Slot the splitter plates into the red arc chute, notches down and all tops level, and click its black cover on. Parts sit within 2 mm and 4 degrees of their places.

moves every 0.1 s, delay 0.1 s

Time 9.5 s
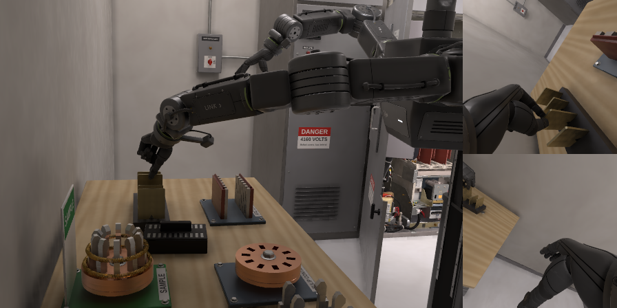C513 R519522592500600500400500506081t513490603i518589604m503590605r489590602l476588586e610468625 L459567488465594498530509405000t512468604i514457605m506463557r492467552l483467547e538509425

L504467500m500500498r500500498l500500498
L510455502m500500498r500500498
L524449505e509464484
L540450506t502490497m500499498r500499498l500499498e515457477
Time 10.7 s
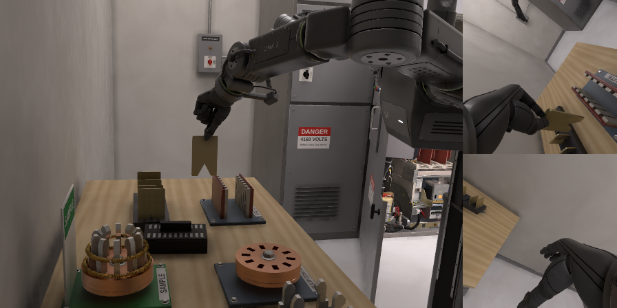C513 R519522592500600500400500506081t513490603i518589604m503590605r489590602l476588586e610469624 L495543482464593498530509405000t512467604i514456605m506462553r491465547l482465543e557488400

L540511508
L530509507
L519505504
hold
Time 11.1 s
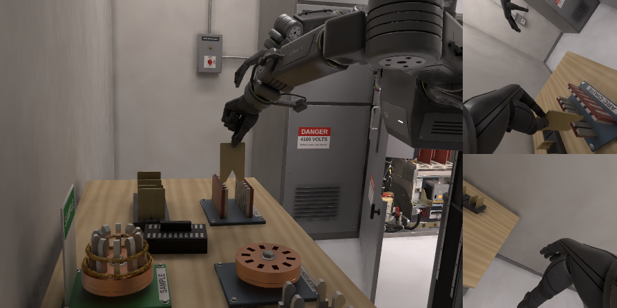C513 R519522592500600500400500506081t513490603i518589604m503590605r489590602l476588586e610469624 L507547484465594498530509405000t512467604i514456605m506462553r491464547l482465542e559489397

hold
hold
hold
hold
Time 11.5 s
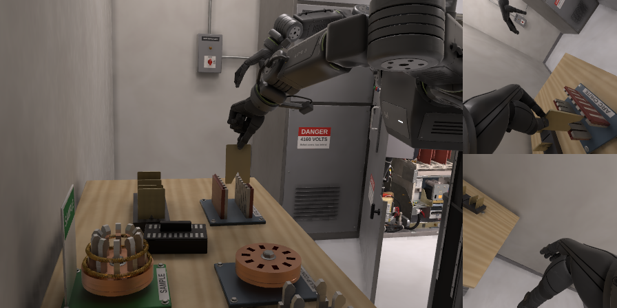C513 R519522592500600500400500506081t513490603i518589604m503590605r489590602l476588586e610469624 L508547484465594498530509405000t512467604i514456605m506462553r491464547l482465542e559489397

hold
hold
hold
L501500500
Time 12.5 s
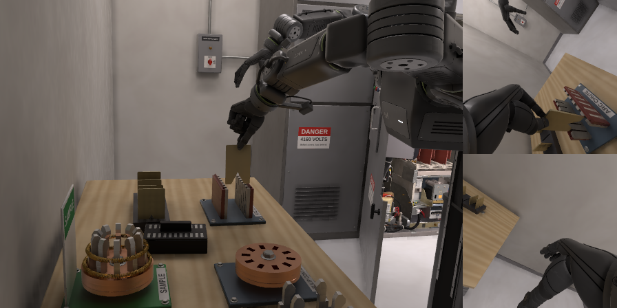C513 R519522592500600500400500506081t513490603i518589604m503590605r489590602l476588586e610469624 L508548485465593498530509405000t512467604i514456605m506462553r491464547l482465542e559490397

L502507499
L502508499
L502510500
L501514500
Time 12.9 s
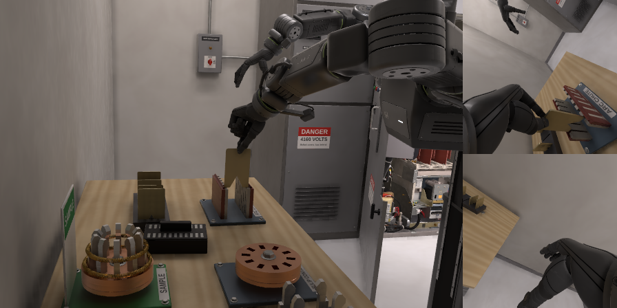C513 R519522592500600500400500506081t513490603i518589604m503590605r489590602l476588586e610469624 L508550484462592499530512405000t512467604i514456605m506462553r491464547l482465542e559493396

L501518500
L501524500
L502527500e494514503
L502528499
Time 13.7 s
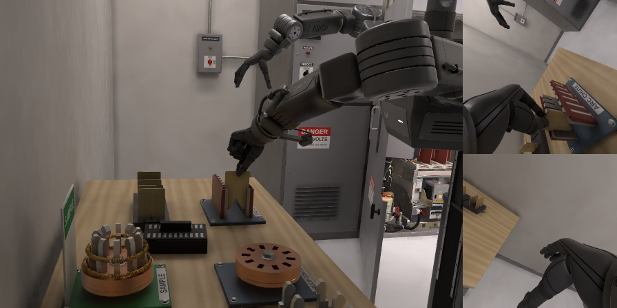C513 R519522592500600500400500506081t513490603i518589604m503590605r489590602l476588586e610468624 L508564484462592499530512405000t512467604i514456605m506462553r491464547l482465542e556501397

hold
hold
hold
hold
L501499500
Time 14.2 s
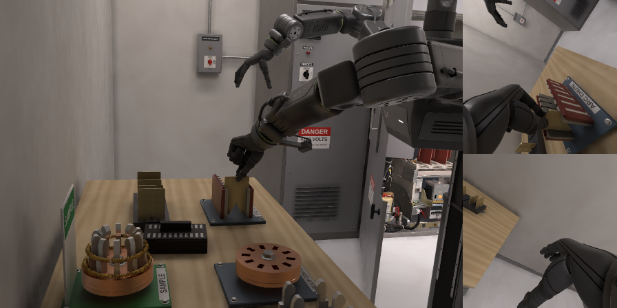C513 R519522592500600500400500506081t513490603i518589604m503590605r489590602l476588586e610468624 L508566485462592499530512405000t512467604i514456605m506462553r491464547l482465542e556502397

hold
Lt503490496i501509497
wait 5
Lt502493498i501507498
Lt500498499i500502499
Lt500501500i500499500
Lt500501500i500498500
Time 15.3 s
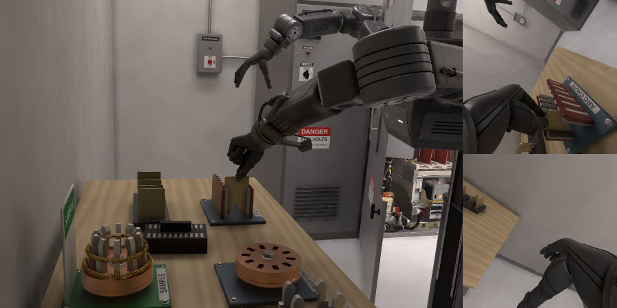C513 R519522592500600500400500506081t513490603i518589604m503590605r489590602l476588586e610468624 L508565485462592499530512405000t512468604i514456606m506462553r491464547l482465542e556502397

Lt500501500i499497501
Lt500501500i499496501
Lt501506500i499489500m500501502r500500501l500500501
Lt501506500i499491499m500501505r500501503l500501504
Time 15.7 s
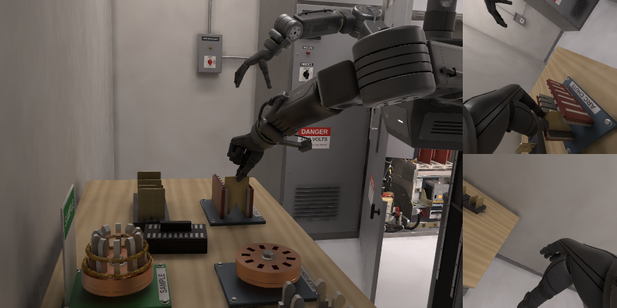C513 R519522592500600500400500506081t513490603i518589604m503590605r489590602l476588586e610468624 L508566485462592499530512405000t512470604i513454606m506462553r491464547l482465542e556502397

Lt501504500i500494499r500502507l500501503
Lt500501500m500500504l501501505
L500498499t500499500m500499503r500500503
L495494498r500500502l501501503
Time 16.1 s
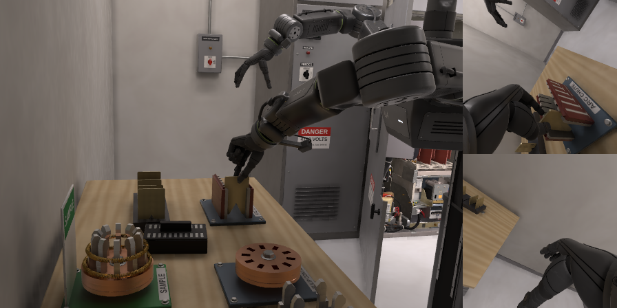C513 R519522592500600500400500506081t513490603i518589604m503590605r489590602l476588586e610468624 L508566485462592499530512405007t512475604i513447605m506463558r491466553l482467547e556502397

L487489495m500500502r500500502l500501502
L476483490i499501500l500500501
L465481484l500500501
L454485476499500499500m499500501e495478508
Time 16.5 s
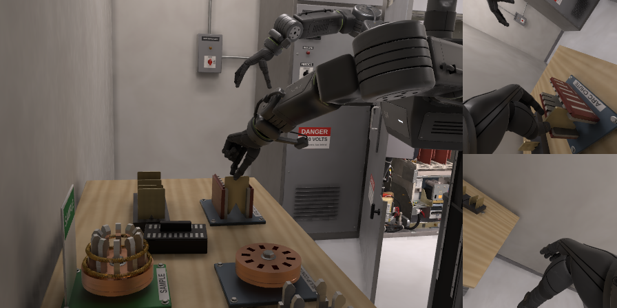C513 R519522592500600500400500506081t513490603i518589604m503590605r489590602l476588586e610468624 L504563483462593499530512405007t512474604i513447605m506463560r492466555l482467549e556497398

L447494469e492487510
L442501464499500498500m500500501e490499510
L441506462499500498500m500500501
L442511465
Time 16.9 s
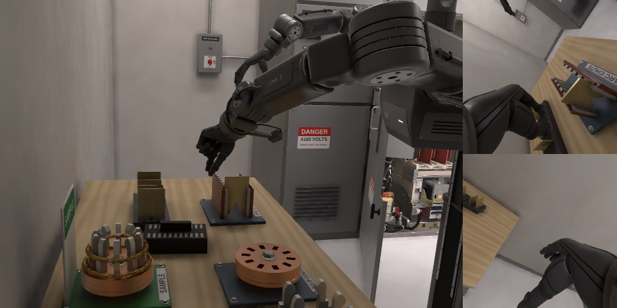C513 R519522592500600500400500506081t513490603i518589604m503590605r489590602l476588586e610469624 L488561475464593498530510405006t512474604i513448606m505463561r492466555l482467550e553495401

L446515471
L453518478500500500500
L461519485
L471517490
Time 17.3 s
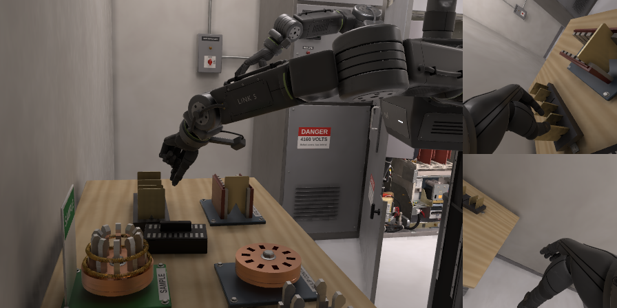C513 R519522592500600500400500506081t513490603i518589604m503590605r489590602l476588586e610469624 L471565467465594498530509405006t512474604i513448606m505463562r492466555l482467550e549504405

L481514493
L490509496
hold
L499501499
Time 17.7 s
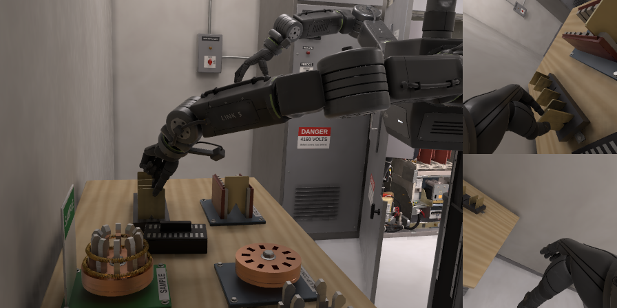C513 R519522592500600500400500506081t513490603i518589604m503590605r489590602l476588586e610469624 L464569465465594498530509405006t512474604i513448606m505463562r492466555l482467550e547509409

Lt500497500i500504500
Lt500495500i501506500
Lm500501501
Lt500495500i501506500
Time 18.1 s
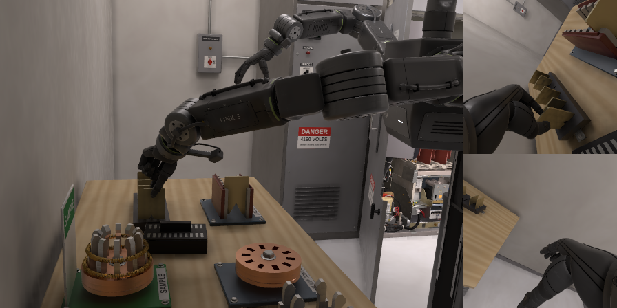C513 R519522592500600500400500506081t513490603i518589604m503590605r489590602l476588586e610469624 L464570465465594497530509405001t512471604i513451606m505463562r492466555l482467550e546509409

Lt500495500i501506500
hold
Lt500499500i500503499
Lt501495498i501507498m500500499
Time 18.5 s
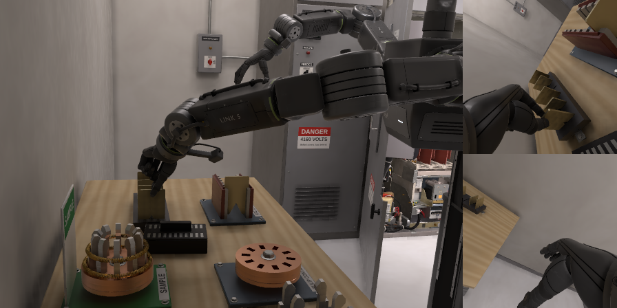C513 R519522592500600500400500506081t513490603i518589604m503590605r489590602l476588586e610469624 L464570465465594497530509405000t512468605i514455606m505464563r492466555l482467550e546509409

Lt501490496i501511496m500500497r500500497l500500498
Ll501500498
Li502511496m500500497
Lm500500497r500500498l501499498
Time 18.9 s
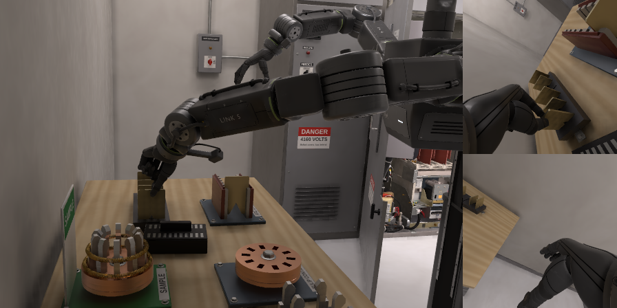C513 R519522592500600500400500506081t513490603i518589604m503590605r489590602l476588586e610469624 L464570465465594497530509405000t512467604i514456606m505464559r492466552l483467548e546509409

Lr500500498
Li502510496m500500497r500500498l500500498
hold
L501499500m500500497r500500498l500500498
L501498500
hold
Lt501490497m500499498r500499498l500499499
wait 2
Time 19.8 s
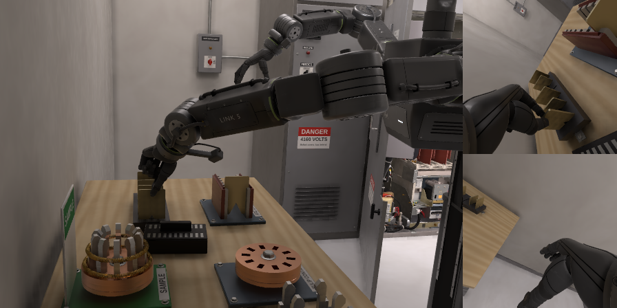C513 R519522592500600500400500506081t513490603i518589604m503590605r489590602l476588586e610469624 L464569465465594497530509405000t513467605i515456606m505463553r492466548l482466544e546509409

L501491500
L501481500r500499499l500499499e499489500
L504467500e502480497
L509455502e506473493
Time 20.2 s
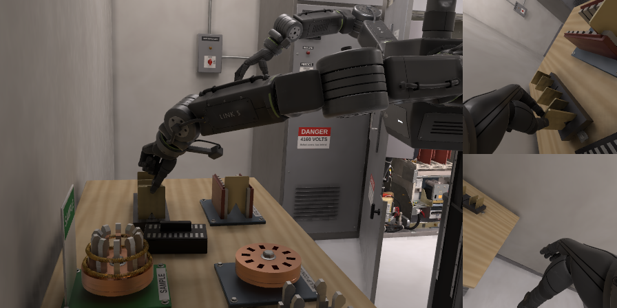C513 R519522592500600500400500506081t513490603i518589604m503590605r489590602l476588586e610469624 L464565465465594498530509405000t513467605i515456606m505463553r492465547l482465543e547506408

L524450506e513467486
L538451513e519464482
L547458525e519462485
L550467537
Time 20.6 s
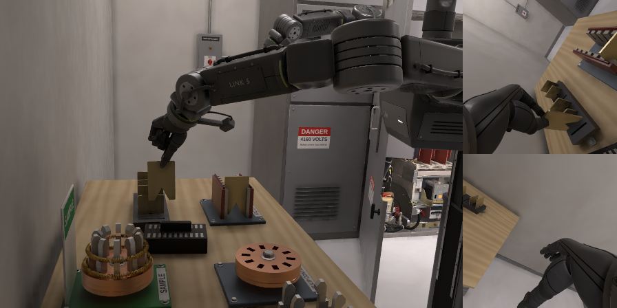C513 R519522592500600500400500506081t513490603i518589604m503590605r489590602l476588586e610469625 L472551468464593497530509405000t513467605i515456606m505463553r492465547l482465543e551496403

L551475547
L551483552
L554494546
L556503537
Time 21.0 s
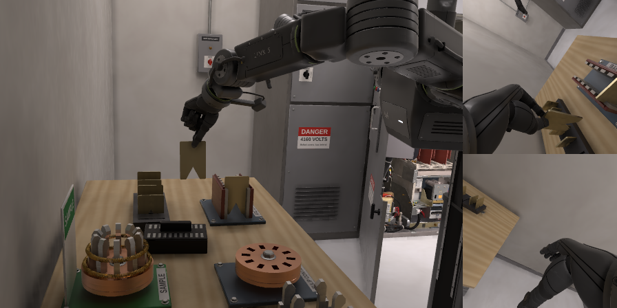C513 R519522592500600500400500506081t513490603i518589604m503590605r489590602l476588586e610468624 L487545482464593497530508405000t513467605i515456606m505463553r492465547l482465543e553486404

L554509525t503490497r500499500
L549511517
L539510511
L528508508e502503496
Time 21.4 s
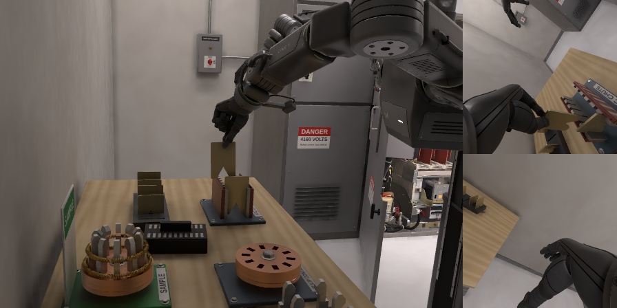C513 R519522592500600500400500506081t513490603i518589604m503590605r489590602l476588586e610468624 L503548488465593497530509405000t513467605i515456606m505463553r492464547l482465543e554486403

L517504505
hold
L505500501
hold
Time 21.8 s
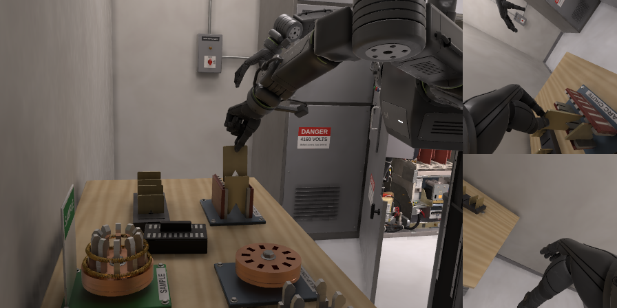C513 R519522592500600500400500506081t513490603i518589604m503590605r489590602l476588586e610468624 L507549489465594497530509405000t513467605i515456606m505463553r492464547l482465543e555486402

hold
hold
hold
Li501509497
L501500499
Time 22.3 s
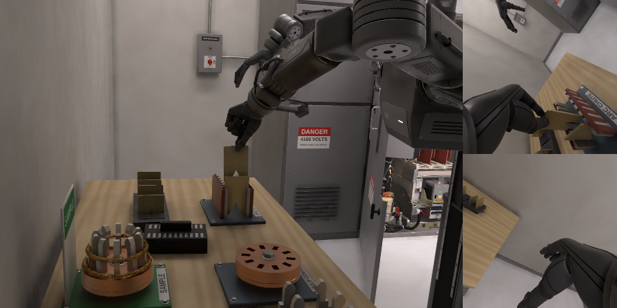C513 R519522592500600500400500506081t513490603i518589604m503590605r489590602l476588586e610468624 L507549489465594497530509405000t513467605i515456606m505463553r492464547l482465543e555486402

hold
hold
hold
L503502499501499503500
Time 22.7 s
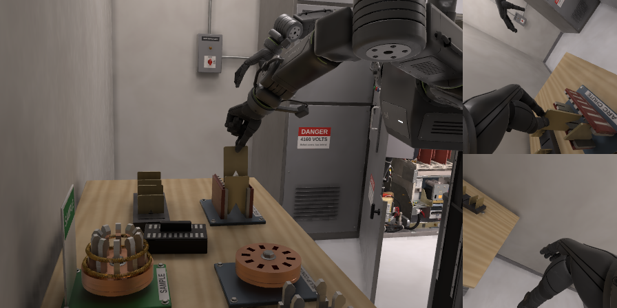C513 R519522592500600500400500506081t513490603i518589604m503590605r489590602l476588586e610468624 L507550489465594497530509405000t514467605i515456606m505463553r492464547l482465543e555486402

L504504499502499506500
L504506499502499506500
L503507499
L502509499
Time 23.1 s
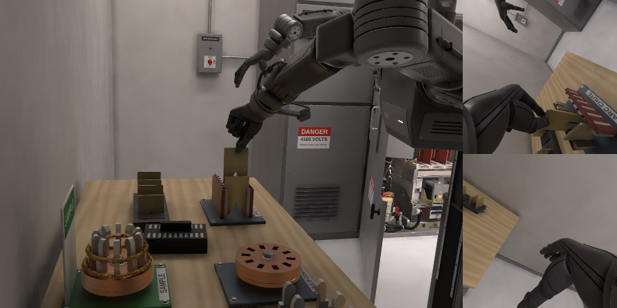C513 R519522592500600500400500506081t513490603i518589604m503590605r489590602l476588586e610469624 L507551489461592499531512406000t514467605i515456606m505463553r492464547l482465543e555490400

L502512499
L502518500
L502524500
L501529500
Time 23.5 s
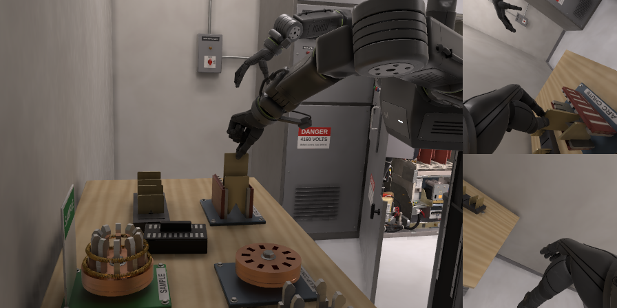C513 R519522592500600500400500506081t513490603i518589604m503590605r489590602l476588586e610468624 L508555489460592499531512406000t514467605i515456606m505463553r492464547l482465543e554493400

L501531499
L501528499t501490496
L502522499
L502513500
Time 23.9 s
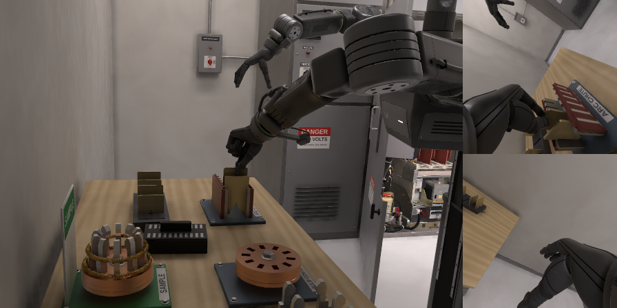C513 R519522592500600500400500506081t513490603i518589604m503590605r489590602l476588586e610468624 L507564489460592499531512406000t513467605i515456606m505463553r492464547l482465543e553500401

hold
hold
hold
L501501499
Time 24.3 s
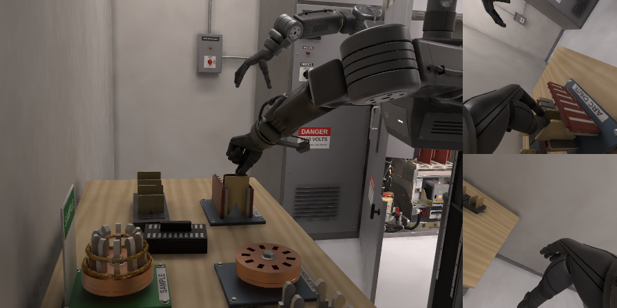C513 R519522592500600500400500506081t513490603i518589604m503590605r489590602l476588586e610468624 L508566489460592499531512406000t512466604i515456606m505463553r492464547l482465543e553501401

hold
Lt502493498i500508498
L501501500t501498499i500503499
Lt500501500i500499500
L500501501t500501500
L500501501t500502500i500498500
L500501501t501502500i500496500
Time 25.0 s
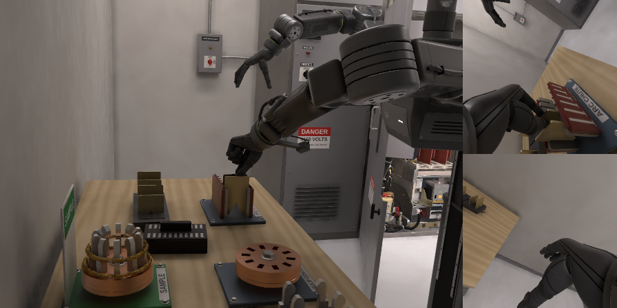C513 R519522592500600500400500506081t513490603i518589604m503590605r489590602l476588586e610468624 L508566489460592499531512406000t512468604i514456606m505463553r492464547l482465543e552501401

L499499501t501506500i499490500m500500501r500501501l500501501e497497504
L493493499t501509500i498485500m500501505r500500503l500500502e497491505
L485486497t502510500i499492499m500501506r500501504l500501503e497482505
L471481499500500500500t501510500i499497499m500501506r500503504l501502504e492475513
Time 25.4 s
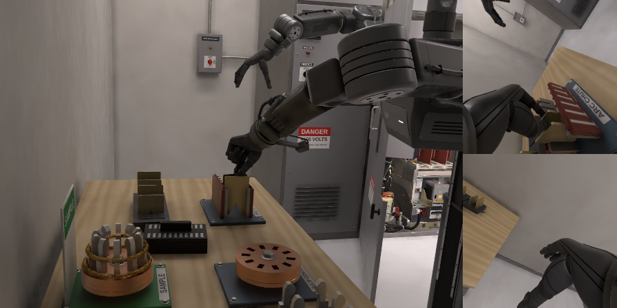C513 R519522592500600500400500506081t513490603i518589604m503590605r489590602l476588586e610469624 L506566490460592499531512406005t513472604i513447606m505463556r492464549l481465544e552499402

L458480504500500499500m500500504r500502504l501502504
L446487515499500498500t500501500i500502500m500499503l500500503
L436495525499500498500t500495500m500500502r500500502l500500502e466478555
L431501532499500498500t499494500i500501500m500500502r500500502e464494560
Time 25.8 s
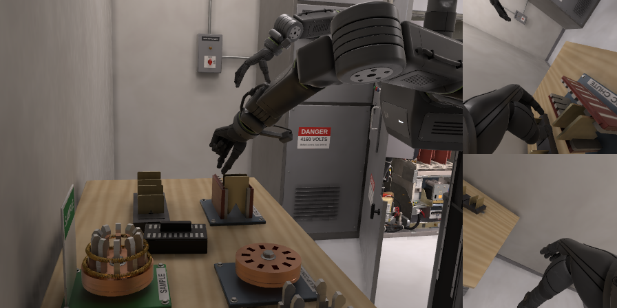C513 R519522592500600500400500506081t513490603i518589604m503590605r489590602l476588586e610469624 L494561492462592498531511405012t513479604i513446605m505463561r492466553l482467548e546491412

L429505535499500498500e465513561
L430509532500501498500l500500501e469534556
L433514525500501498500
L441518513
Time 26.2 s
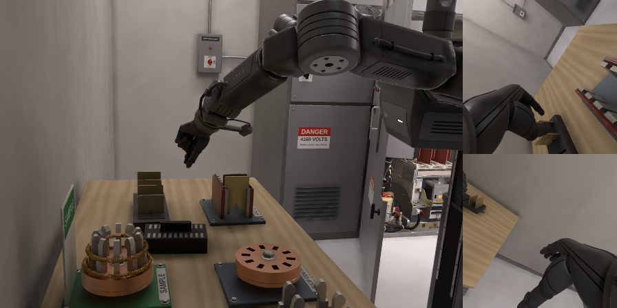C513 R519522592500600500400500506081t513490603i518589604m503590605r489590602l476588586e610468624 L473563503465593497531508405006t512474604i513447605m505464562r492467555l482467549e537497430

L451521502
L464521496
L475518493
L486512494
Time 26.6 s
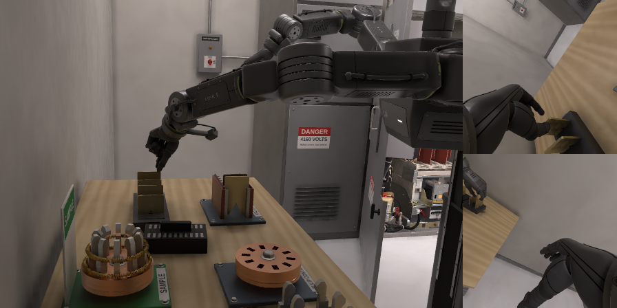C513 R519522592500600500400500506081t513490603i518589604m503590605r489590602l476588586e610468625 L458569505466594497530508405006t512474604i513447605m505464562r492467555l482467550e534510440

hold
hold
Lt500499500i500503500
Lt500497500i500505500
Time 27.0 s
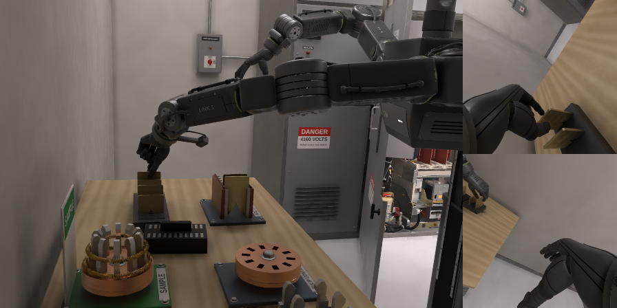C513 R519522592500600500400500506081t513490603i518589604m503590605r489590602l476588586e610468625 L455571504465594497530508405006t512474604i513447605m505464562r492467555l482467550e534513441

hold
Lt500497500i500505500
Lt500497500i501505500
Lt500497501i501505500
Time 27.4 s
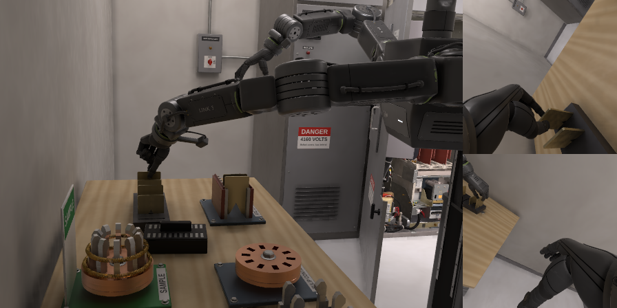C513 R519522592500600500400500506081t513490603i518589604m503590605r489590602l476588586e610468625 L455571504465594497530508405000t513471604i513452606m505464562r492467555l482467550e534513441

Lt500497500i501505499
Lt500496500
Lt500498499
Lt501494498i501506498m500500499l500500499
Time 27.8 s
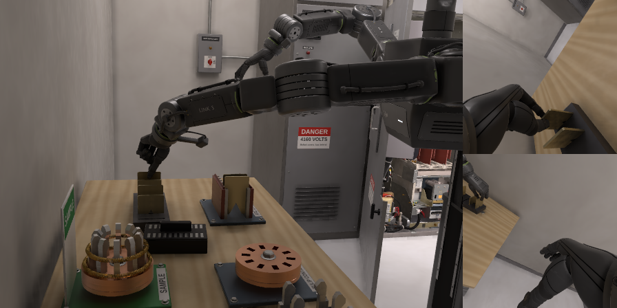C513 R519522592500600500400500506081t513490603i518589604m503590605r489590602l476588586e610468625 L455571504465594497530508405000t513469605i514456605m505464562r492467555l482467550e534513441

Lt501491497i502510497m500500497r500500498l501500498
hold
Lm500500497r500500497l501500498
Lt501491497i500509496m500500497l500500498
Lr500500498
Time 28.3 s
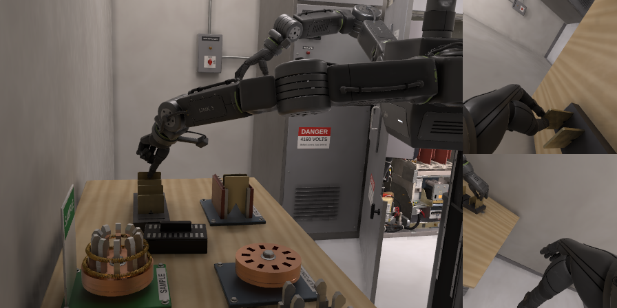C513 R519522592500600500400500506081t513490603i518589604m503590605r489590602l476588586e610468625 L455571504465594497530508405000t513468604i516457605m505464559r492467553l483467548e534513441

Lm500500497r500500498l500500498
hold
Lm500500497r500500498l500499498
hold
hold
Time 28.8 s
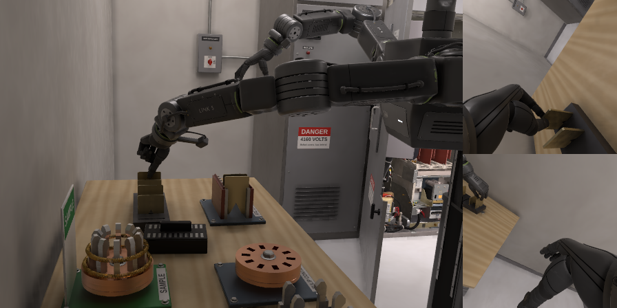C513 R519522592500600500400500506081t513490603i518589604m503590605r489590602l476588586e610468625 L455571504465594497530508405000t513468604i514457605m505464554r492467549l482466544e534513441

L502498499m500499498r500499498l500499498
hold
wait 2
L502489499r499499499
L502479499
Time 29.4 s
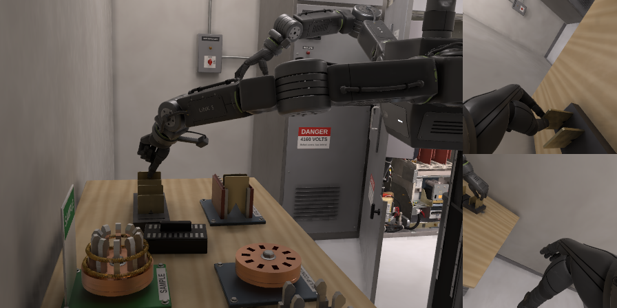C513 R519522592500600500400500506081t513490603i518589604m503590605r489590602l476588586e610468625 L455571504465594497530508405000t513468604i514457605m505463553r492466548l482465543e534512441

L506464500
Re498499499 L513453501e502466487
L529448504e506454478
L544450502e512446470
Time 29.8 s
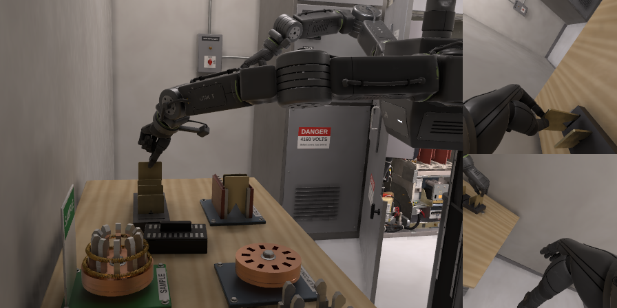C513 R519522592500600500400500506081t513490603i518589604m503590605r489590602l476588586e610468625 L456561505465594497530508405000t513468604i514457605m505463553r491465547l482465543e534504437

L557460491e520447459
L564470476
L567479463
L568485459
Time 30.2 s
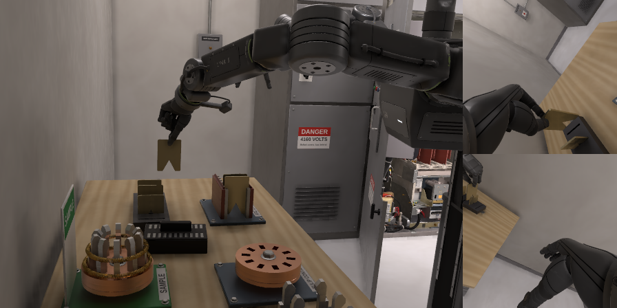C513 R519522592500600500400500506081t513490603i518589604m503590605r489590602l476588586e610469624 L472549501464593497530509405000t513468604i514457605m505463553r491465547l482465543e541488423

L569494469
L570503483e529488463
L564510497e520496474
L556512505e511503485
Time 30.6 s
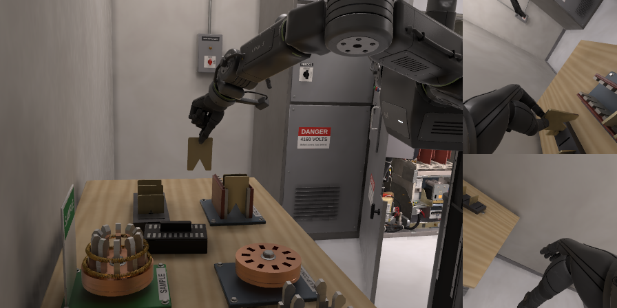C513 R519522592500600500400500506081t513490603i518589604m503590605r489590602l476588586e610468624 L491547491464593497530509405000t513468604i514457605m505463553r491465547l482465543e550483409

L543512508e505506491
L532509507
L520506504
hold
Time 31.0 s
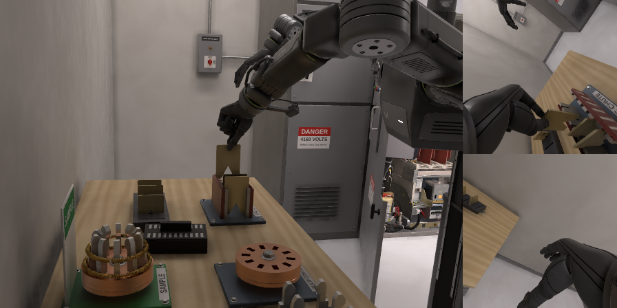C513 R519522592500600500400500506081t513490603i518589604m503590605r489590602l476588586e610468624 L504550493465594497530509405000t513468604i514457605m505463553r491465547l482465543e551485406

hold
hold
hold
hold
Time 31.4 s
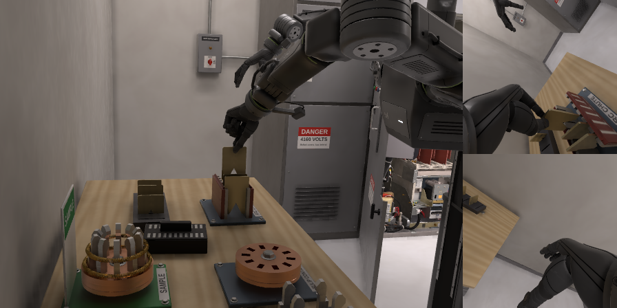C513 R519522592500600500400500506081t513490603i518589604m503590605r489590602l476588586e610468624 L506551493465594497530508405000t513468604i514457605m505463553r491465547l482465543e551486406

hold
hold
L501499500
hold
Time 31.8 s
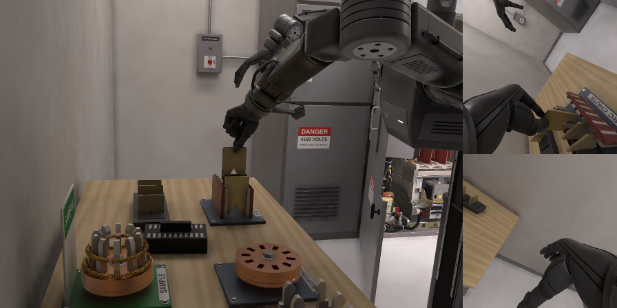C513 R519522592500600500400500506081t513490603i518589604m503590605r489590602l476588586e610468624 L506551493465594497530508405000t513468604i514457605m505463553r491465547l482465543e551486406

hold
L501501500
L502502501
L502504501499500500500
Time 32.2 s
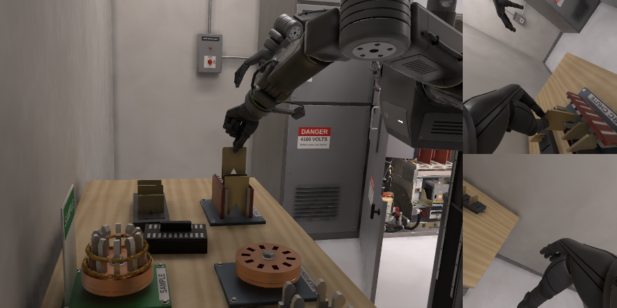C513 R519522592500600500400500506081t513490603i518589604m503590605r489590602l476588586e610468624 L506551493465594497530508405000t513468604i514457605m505463553r491465547l482465543e551486406

L502505500
L501508500
L501511499
L501516499
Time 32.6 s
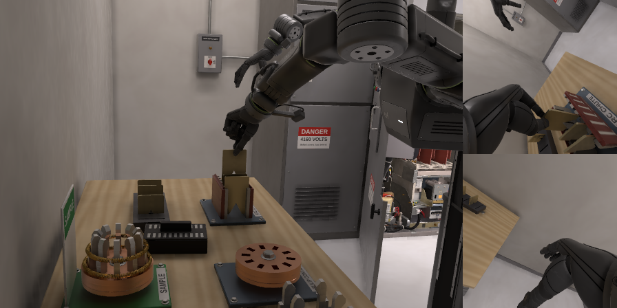C513 R519522592500600500400500506081t513490603i518589604m503590605r489590602l476588586e610468624 L506554494465594496530508405000t513468604i514457605m505463553r491465547l482465543e550487407

L501521499
L501525499
L502528500
L502525500
